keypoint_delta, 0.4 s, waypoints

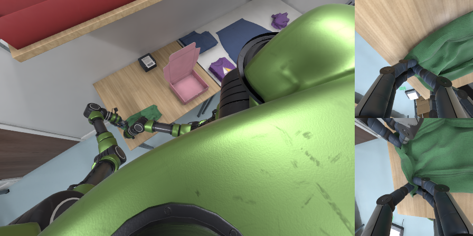R -342 871 157, -33 94 6, 79 24 56, 0, tips 0 -7 146, 12 6 147, -12 7 148. L -412 870 228, 10 99 -14, 100 -10 1, 0, tips 0 6 145, 12 -3 147, -12 -3 147. Base. Camera 1700, 0 95 31, 100 0 0

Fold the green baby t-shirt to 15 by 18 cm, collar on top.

R500500500t500528483i500478488m500477488 L495503497t500475485i500520489m500521489 B500500500
